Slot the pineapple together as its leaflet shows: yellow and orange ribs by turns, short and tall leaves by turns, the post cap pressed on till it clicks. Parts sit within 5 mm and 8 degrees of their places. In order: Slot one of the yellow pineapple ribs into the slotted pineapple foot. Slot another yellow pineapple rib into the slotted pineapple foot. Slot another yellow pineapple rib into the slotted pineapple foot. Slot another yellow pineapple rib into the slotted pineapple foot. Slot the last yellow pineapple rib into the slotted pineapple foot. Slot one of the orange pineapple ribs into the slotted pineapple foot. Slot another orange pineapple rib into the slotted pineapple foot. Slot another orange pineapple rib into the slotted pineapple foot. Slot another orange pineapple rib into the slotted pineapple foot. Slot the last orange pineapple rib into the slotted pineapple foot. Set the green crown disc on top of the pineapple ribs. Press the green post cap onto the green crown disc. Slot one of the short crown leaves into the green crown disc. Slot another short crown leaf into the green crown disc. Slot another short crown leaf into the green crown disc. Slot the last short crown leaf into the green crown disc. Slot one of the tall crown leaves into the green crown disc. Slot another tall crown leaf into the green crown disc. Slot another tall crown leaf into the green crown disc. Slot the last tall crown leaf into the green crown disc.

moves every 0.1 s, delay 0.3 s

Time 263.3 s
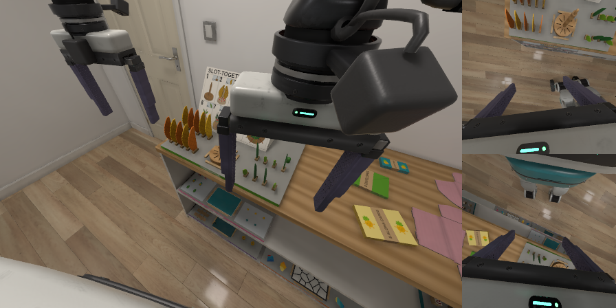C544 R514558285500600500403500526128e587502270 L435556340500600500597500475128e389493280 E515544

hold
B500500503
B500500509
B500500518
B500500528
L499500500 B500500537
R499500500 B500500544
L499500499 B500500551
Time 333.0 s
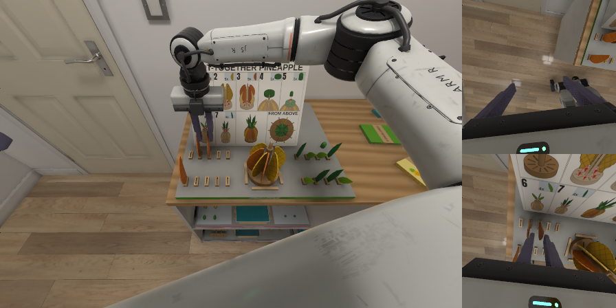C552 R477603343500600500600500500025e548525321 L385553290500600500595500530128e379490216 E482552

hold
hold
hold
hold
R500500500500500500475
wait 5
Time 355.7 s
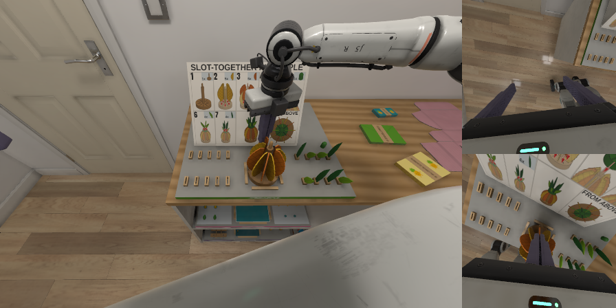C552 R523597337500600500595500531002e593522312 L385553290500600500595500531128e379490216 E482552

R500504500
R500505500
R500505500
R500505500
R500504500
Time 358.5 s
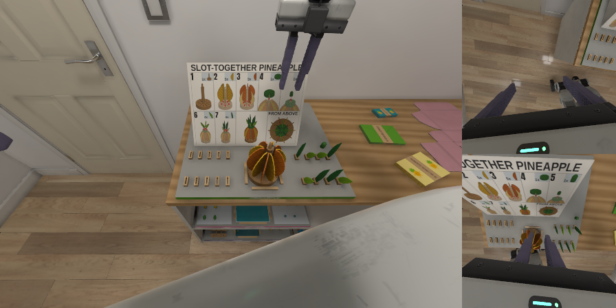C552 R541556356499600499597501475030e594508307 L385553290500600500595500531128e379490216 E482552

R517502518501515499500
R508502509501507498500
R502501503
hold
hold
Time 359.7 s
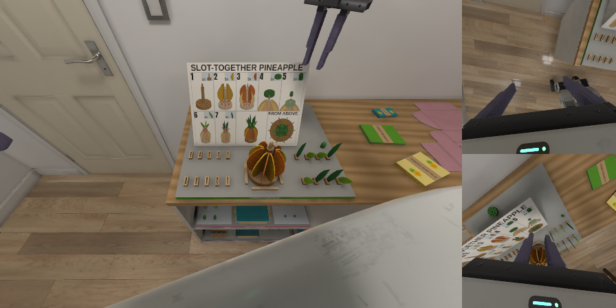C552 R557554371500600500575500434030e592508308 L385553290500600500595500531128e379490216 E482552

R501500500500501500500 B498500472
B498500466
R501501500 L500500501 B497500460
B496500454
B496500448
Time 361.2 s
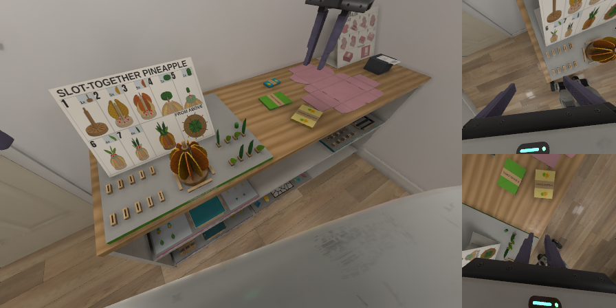C552 R557554371500600500574500433030e592508308 L385553291500600500595500530128e379490216 E482552

B494500418
B494501419
B494501421
R500499499500500500500 B495500423
B495500426
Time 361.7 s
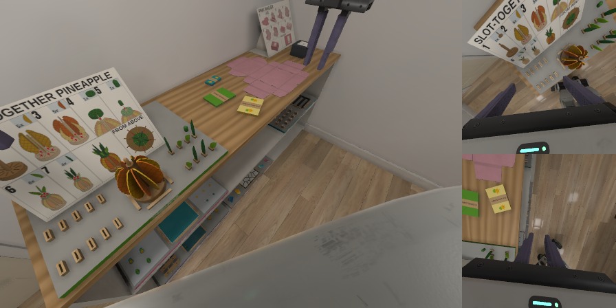C552 R557554371500600500574500433030e592508308 L385553291500600500595500530128e379489216 E482552

B495500429
R499500500 B495501432
B495501436
B496500441
B496500446
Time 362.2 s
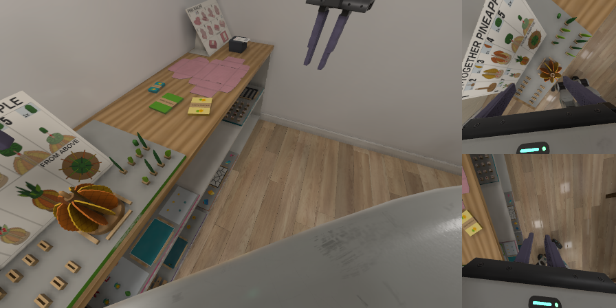C552 R557554371500600500574500433030e592508308 L385553291500600500595500530128e379489216 E482552

L500500500 B497500451
L499500499 B497500457
R499500500 B497500464
R499500500 B498500470
B499500476
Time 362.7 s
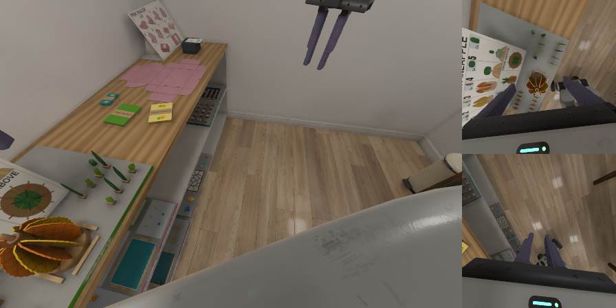C552 R557554371500600500574500433030e592508308 L385553291500600500595500530128e379490216 E482552

B499500483
R498500501 L499500499 B499500491
B499500496
B496500495
B491500488
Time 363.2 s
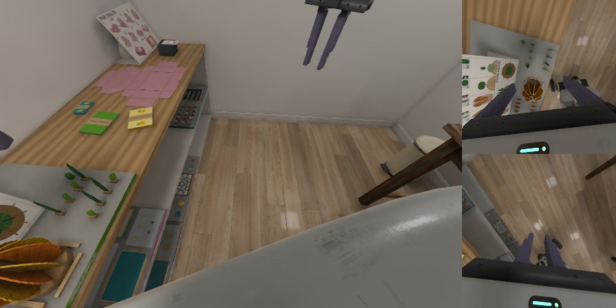C552 R557554371500600500574500433030e592508308 L385553291500600500595500531128e379490216 E482552

B485500479
R502499498 B479501471
L501500500 B473501464
R501499499 B468501457
L501499500 B464501451
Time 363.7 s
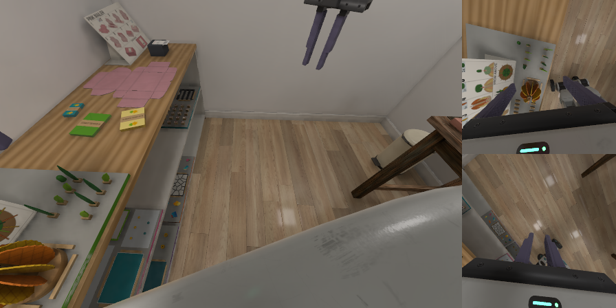C552 R557554371500600500574500433030e592508308 L385553290500600500595500530128e379490215 E482552

B460502445
R501500499 B456503439
B452503434
B449503430
L501500500 B446504426
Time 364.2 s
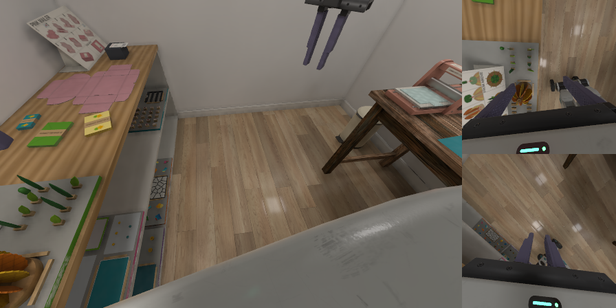C552 R557554371500600500574500433030e592508308 L385553291500600500595500530128e379490216 E482552

B444504423
R500499499 B443504422
B442504421
R500500500 B442505420
B442505419
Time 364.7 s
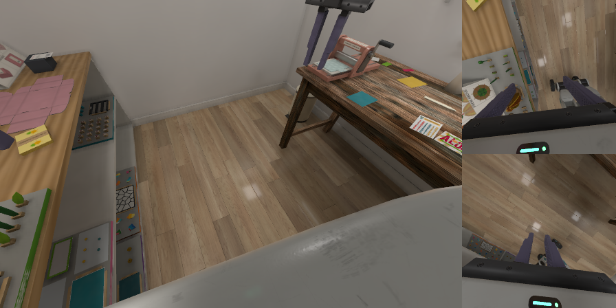C552 R557554371500600500574500433030e592508308 L385553291500600500595500531128e379490216 E482552

B443504420
B444504423
B446504426
B448503429
B451503433
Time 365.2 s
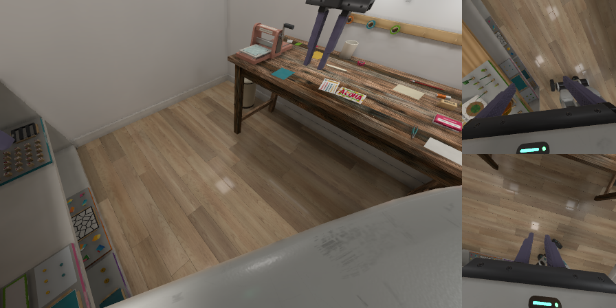C552 R557554371500600500574500433030e592508308 L385553291500600500595500531128e379489216 E482552

B455503437
L499500500 B459502443
R498500501 B463502449
B467501455
B472501462
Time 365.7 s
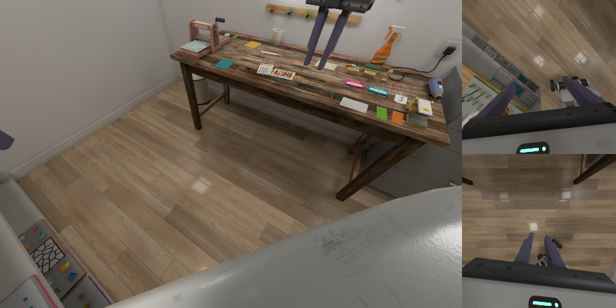C552 R557554371500600500574500433030e592508308 L385553291500600500595500530128e379490216 E482552

R499500500 L499501500 B478501469
B483500476
B489500484
R499501501 L499500500 B495500493
L499500500
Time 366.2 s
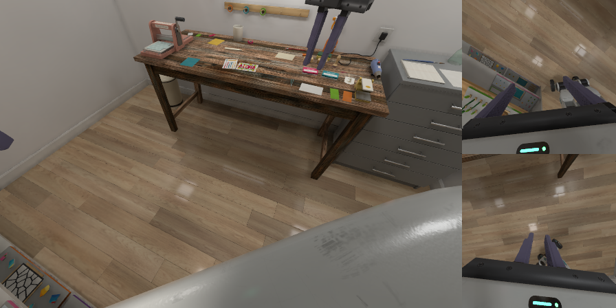C552 R557554371500600500574500433030e592508308 L385553291500600500595500531128e379490216 E482552

hold
hold
hold
B499500499
B495500493
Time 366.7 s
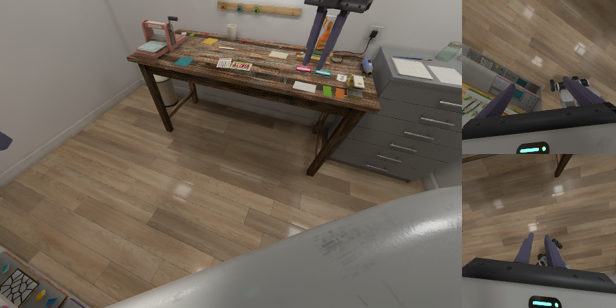C552 R557554371500600500574500433030e592508308 L385553290500600500595500531128e379490216 E482552

B487500483
B478501471
R502499498 L502498499 B470501460
R502499498 B462501451
L501500500 B456502443
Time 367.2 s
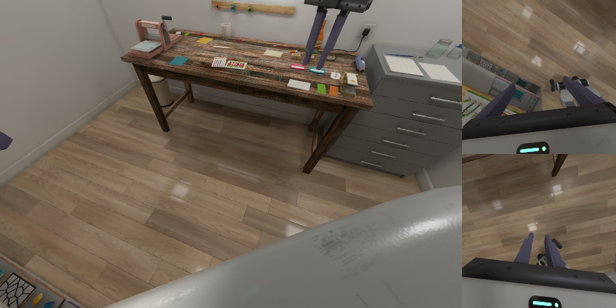C552 R557554371500600500574500433030e592508308 L385553290500600500595500530128e379490215 E482552

B451503436
R500499499 B448504430
L500500500 B445504427
B443504425
B443504424
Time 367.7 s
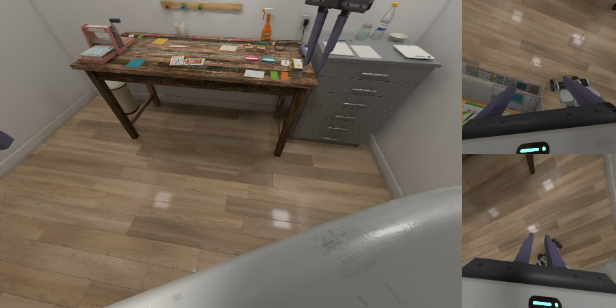C552 R557554371500600500574500433030e592508308 L385553291500600500595500531128e379490216 E482552

R500499499 B445504426
B447504430
B451503435
B456502441
B462502449
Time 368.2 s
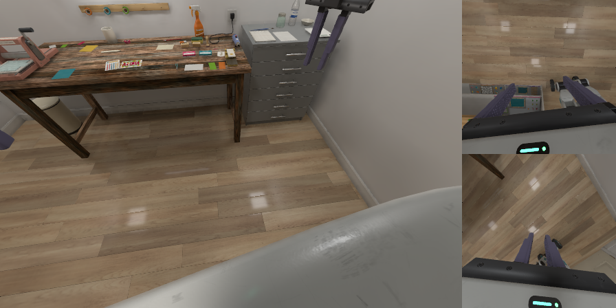C552 R557554371500600500574500433030e592508308 L385553291500600500595500531128e379489216 E482552

R499501501 B469502458
L498501500 B476501468
R498501501 L498501500 B485500480
B494500491
R498501502 L499501500 B499500502
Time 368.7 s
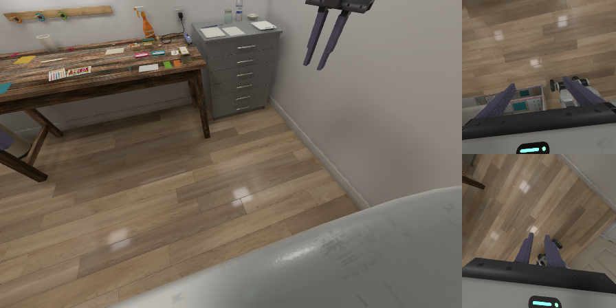C552 R557554371500600500574500433030e592509308 L385553291500600500595500531128e379490216 E482552

B500500513
B500500524
R499499499 B500500533
L499500500 B500499542
R499500501 B500500551
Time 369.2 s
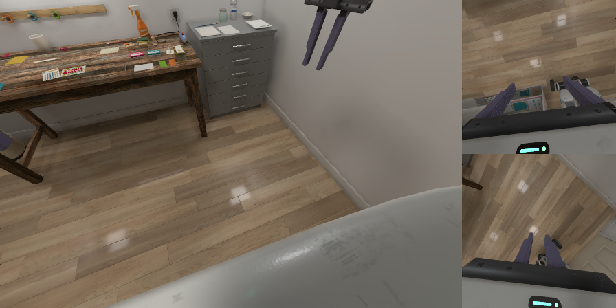C552 R557554371500600500574500433030e592508308 L385553290500600500595500531128e378490216 E482552

L499500499 B499500558
R499499500 B499500564
B500500570
R499500500 B500500574
L500500500 B500500576
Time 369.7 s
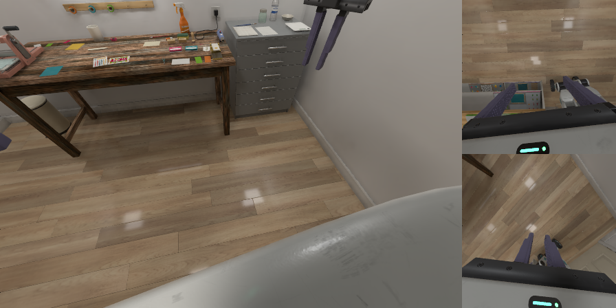C552 R556554371500600500574500433030e591508309 L384553290500600500595500531128e378490215 E482552

B500500577
B500500577
B500500575
B500500572
B500500567
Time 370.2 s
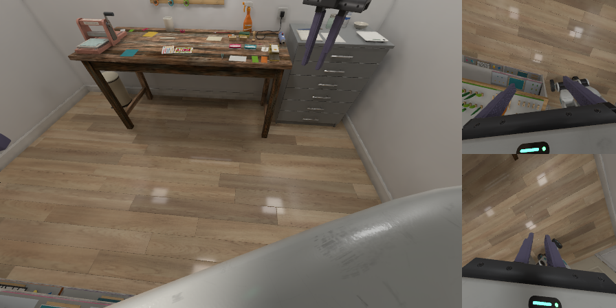C552 R556554371500600500574500433030e591508309 L384553290500600500595500531128e378490215 E482552

B500500561
R501500500 B500500555
B500500547
R501500500 B500500538
L501500501 B500500528
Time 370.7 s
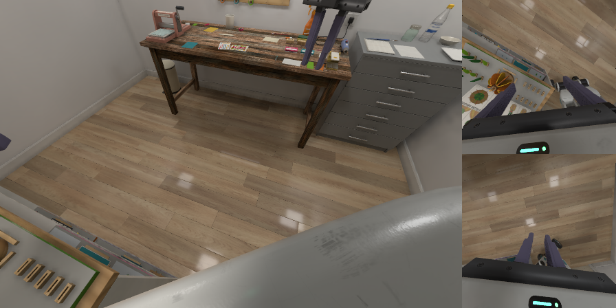C552 R556554371500600500574500433030e591508309 L385553290500600500595500531128e378490215 E482552

R501500500 B500500519
R501500500
R502500500
L501500501
hold
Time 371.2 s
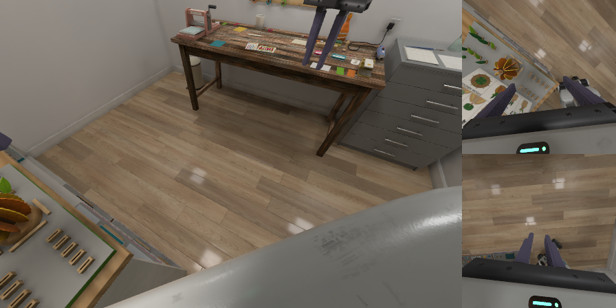C552 R556554371500600500574500433030e591508309 L385553290500600500595500530128e379490215 E482552

R499500500
hold
hold
hold
E512498
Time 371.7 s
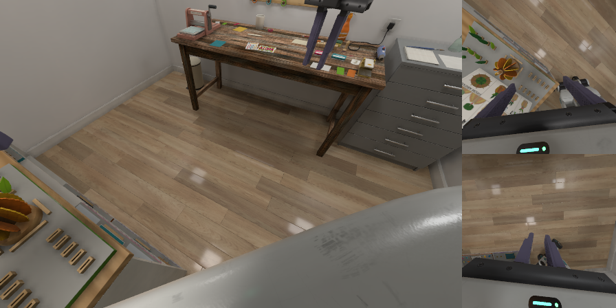C552 R557554371500600500574500433030e592508308 L385553291500600500595500531128e379490216 E482552

E538493
E572487
E603481
E625477
E634475
E629476
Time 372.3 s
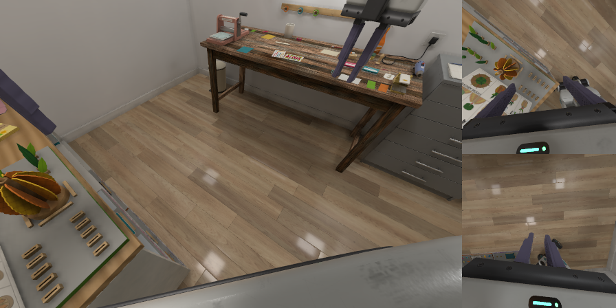C549 R591555351500600500555500416030e608509281 L404554317500600500600500505128e379491246 E497550

E610480
E579486
hold
hold
hold
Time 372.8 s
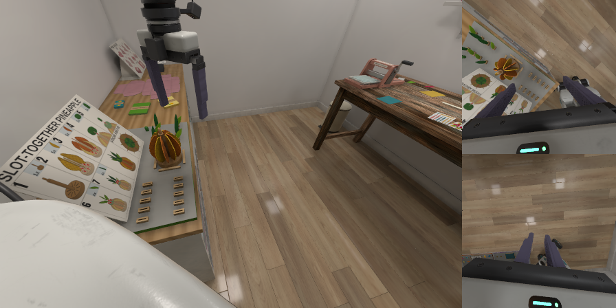C543 R645558268500600500493500400030e617512202 L476557354500600500582500443128e413493313 E534543

hold
hold
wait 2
L492500500500502500460
L481500500500504500460
L465500500499506501460
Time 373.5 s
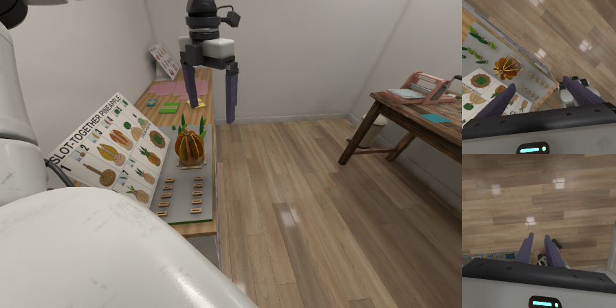C542 R647558258500600500486500401030e615512194 L484557355500600500579500438128e419493319 E538542

L452500501499508501500
L445500500499510501500
L442500500499511502468
L441500501499511503500e468529487
L442500501499511503500e473527486
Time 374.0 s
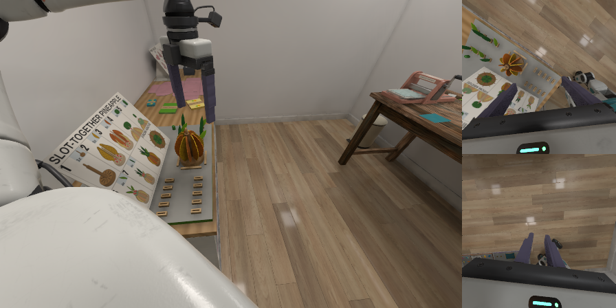C542 R647558258500600500486500401030e615512194 L467557356500600499571500430098e402504315 E538542

L451500500499509502500e480527490
L461500500499507502500e487518492
L466500500499506503500e489503487
L463499500499507503500e488492480
L455499500499508502500e487479471
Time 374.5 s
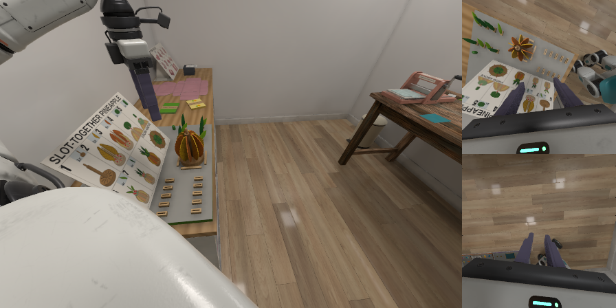C542 R647558258500600500486500401030e615512194 L438557356499600498556499417077e388521309 E538542

L448500500499509502500e488470463
L444500500500510502500e493466462
L442500501500511502500e499466466
L441499501500511502500e503472474
L441499501500511502500e500489484
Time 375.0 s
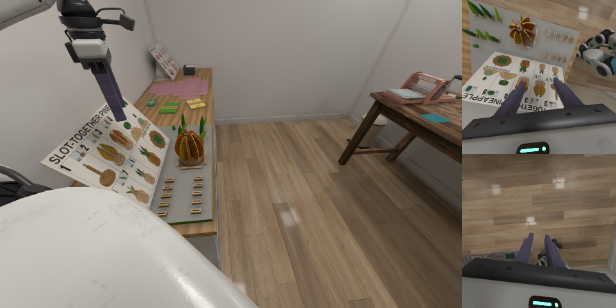C542 R647558258500600500486500401030e615512194 L413557356495600497542499409077e382509293 E538542

L441500501500512502500e496502491
L442501501500512503500
L445503501500511503500
L452508502500509502500
L466520502500506502500
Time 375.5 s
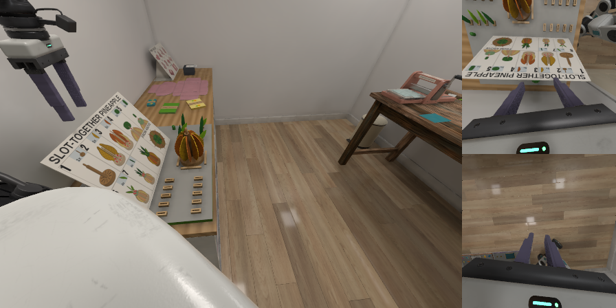C542 R647558258500600500486500401030e615512194 L380557357493600498522500402077e381504284 E538542

L481533502500504502500
L493544501
L499550501
L501550501e496509499
L501545501
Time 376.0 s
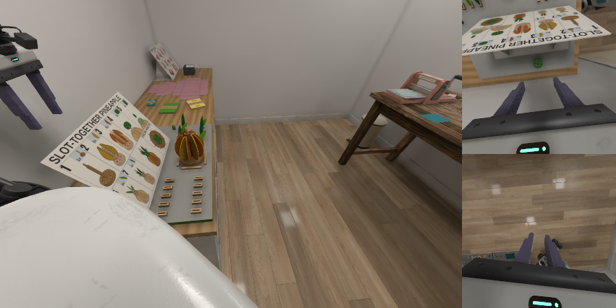C542 R647558258500600500486500401030e615512194 L360568357490600499509500400077e378511284 E538542

L501532500
L501520500
L500509500
hold
hold
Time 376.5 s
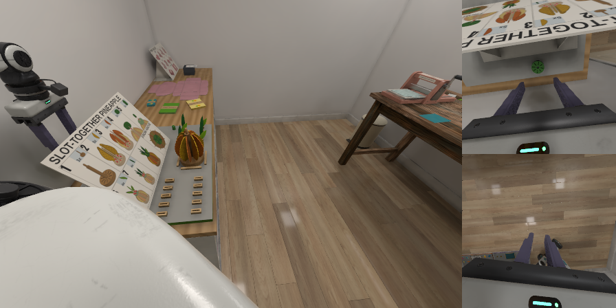C542 R647558258500600500486500401030e615512194 L361591357490599499509500400077e376515284 E538542

hold
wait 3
L500510500
L500522500500500499500
L501536501
L500546502500500499500
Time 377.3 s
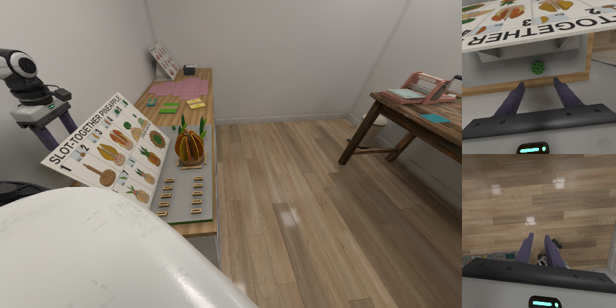C542 R647558258500600500486500401030e615512194 L360594358489599499509500400077e376516284 E538542

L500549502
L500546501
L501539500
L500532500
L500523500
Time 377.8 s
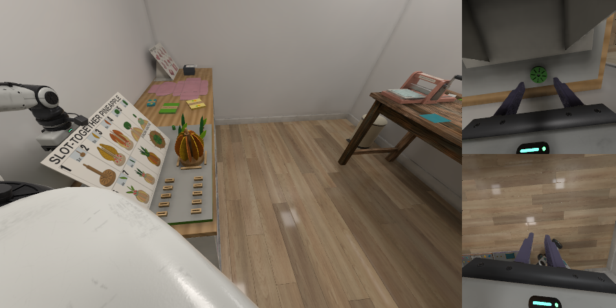C542 R647558258500600500486500401030e615512194 L361618358491600499509499400077e376523290 E538542

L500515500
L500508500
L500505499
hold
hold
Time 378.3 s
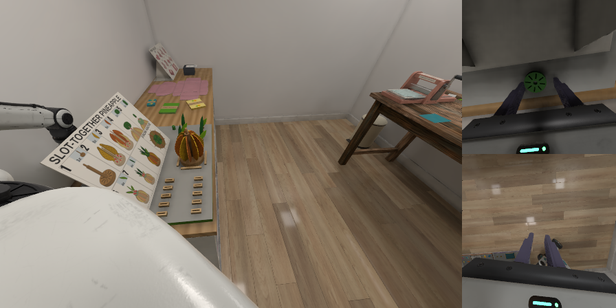C542 R647558258500600500486500401030e615512194 L361630358491600499509500400077e377526294 E538542

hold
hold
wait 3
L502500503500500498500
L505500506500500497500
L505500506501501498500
